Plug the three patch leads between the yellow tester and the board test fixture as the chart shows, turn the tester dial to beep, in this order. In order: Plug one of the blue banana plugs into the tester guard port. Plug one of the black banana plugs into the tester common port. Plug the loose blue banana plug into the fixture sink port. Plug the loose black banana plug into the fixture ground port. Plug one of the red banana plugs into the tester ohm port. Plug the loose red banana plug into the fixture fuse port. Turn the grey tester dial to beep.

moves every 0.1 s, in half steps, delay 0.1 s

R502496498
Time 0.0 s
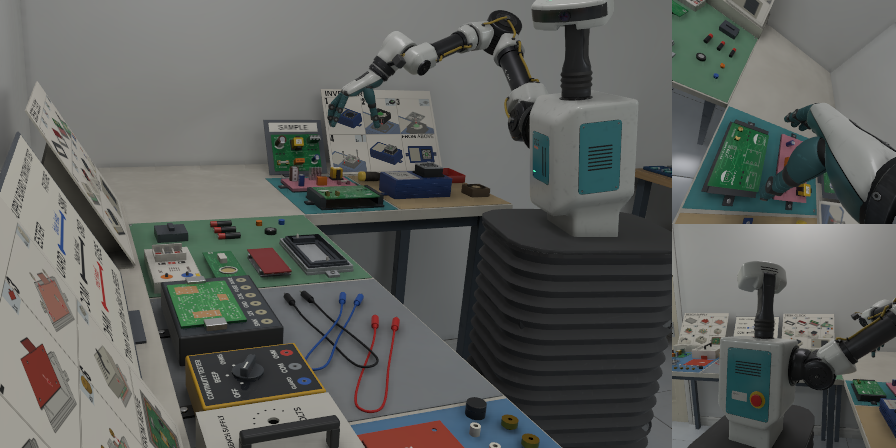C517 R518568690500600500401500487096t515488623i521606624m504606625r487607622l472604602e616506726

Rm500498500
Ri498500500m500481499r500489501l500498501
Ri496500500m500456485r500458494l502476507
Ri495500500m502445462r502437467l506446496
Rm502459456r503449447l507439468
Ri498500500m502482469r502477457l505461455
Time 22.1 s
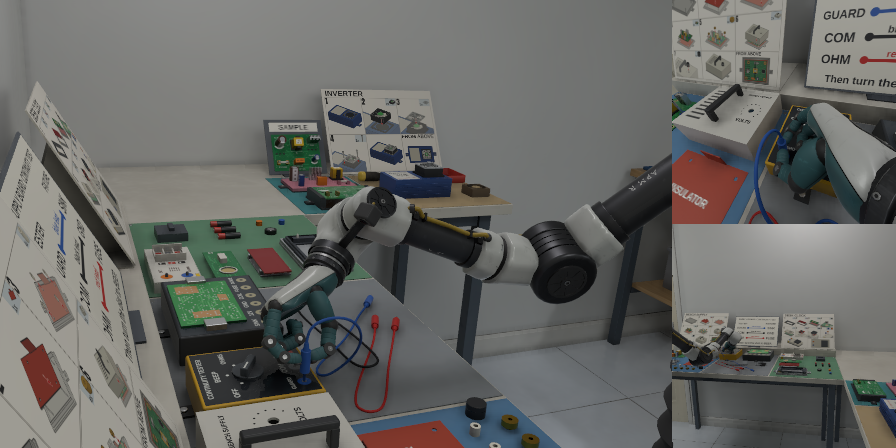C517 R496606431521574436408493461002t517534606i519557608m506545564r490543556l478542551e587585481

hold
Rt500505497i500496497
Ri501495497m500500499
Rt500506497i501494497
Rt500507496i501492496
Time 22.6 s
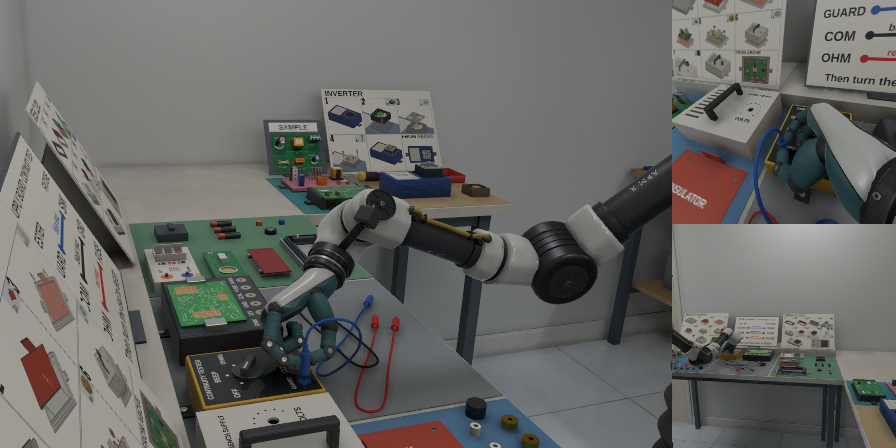C517 R496607431521574436408493461002t518534606i518557608m506545564r490543556l478542551e587585481

R504500499t501513493i502487492m500500501
R504506499t502520488i504481487r500500501l500500501
R504512501t503523485i505479484
R502516500500500502500t503524485i504478484m500500499r500500499
R502520500r500500499l501500499
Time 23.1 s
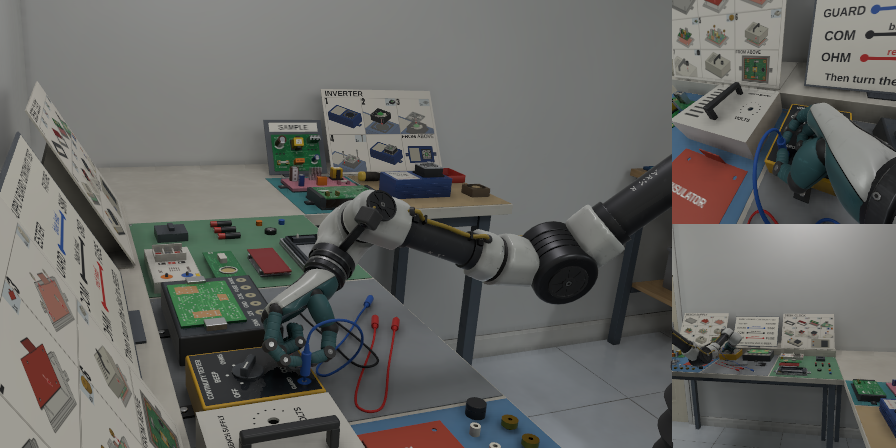C517 R496607431521574436408493461001t518534606i519557608m506545564r490543557l478542552e587585481

R504520501i505478484
R504524499500500500500t502524484
R504524499500500500500
R504524499500500500500
R504518499500500500500
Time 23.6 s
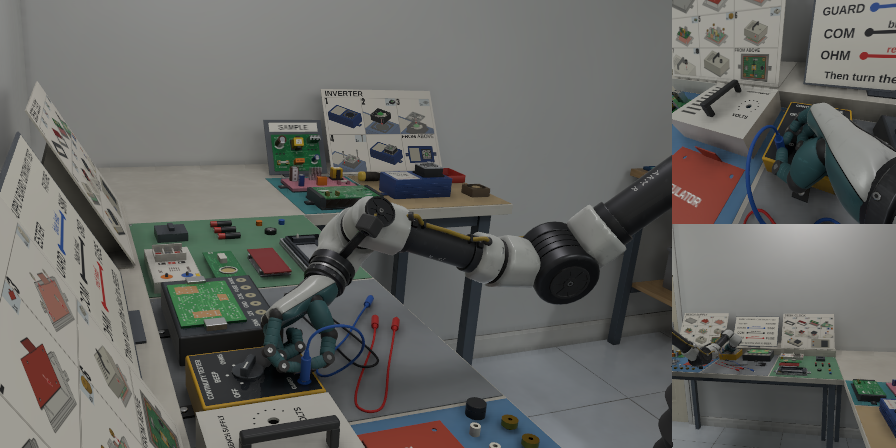C517 R496610432520574435408491462001t519535606i518557608m506545563r490543556l478542551e588585481

R504518499500500500500
hold
hold
R504508499t500519489i504481487
R502502498t500508496i502492496
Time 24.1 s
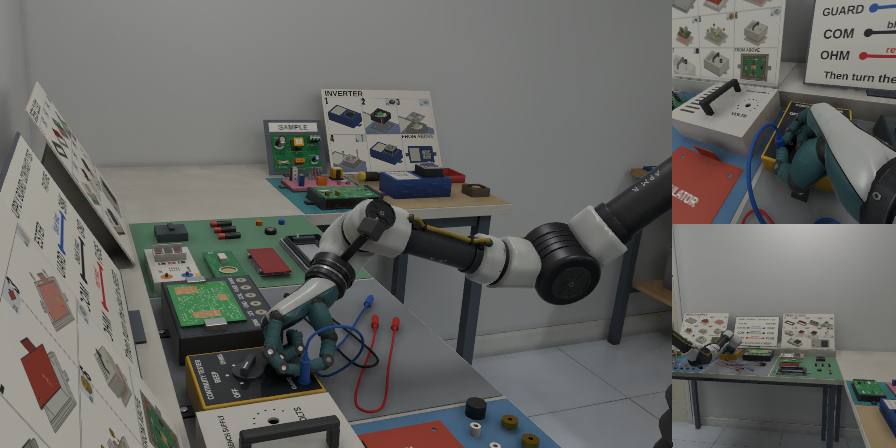C517 R496610432518573435408489462001t519535606i518557608m506545563r490543556l479542551e588585481

R502498498t500499500i500501500
R502494498t500496501i499503500
Rt500494501i499505500
R504490501t500493501i499509500m500499505r500500503l500499502
R502480511t499497500i499506500m500498507r500499504l500498506
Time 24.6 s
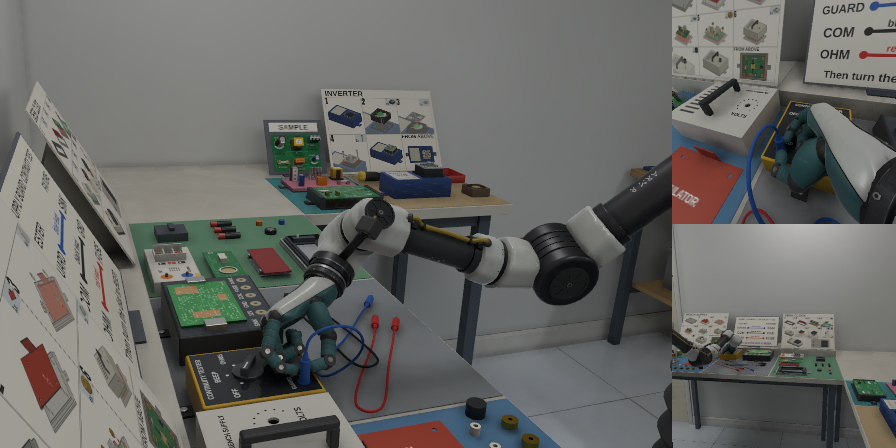C517 R496610432519574435408490462007t519531607i518560608m506545563r490543556l479542551e588586481

R498466528504502501500m500498508r500498507l500498504
R492456564517510506500m500500506l500499505
R489454598532516513500m500501504r500500503l501499504
R494464623547522518500i500500499m500501503r500500502
R495476634556524523500r500500502
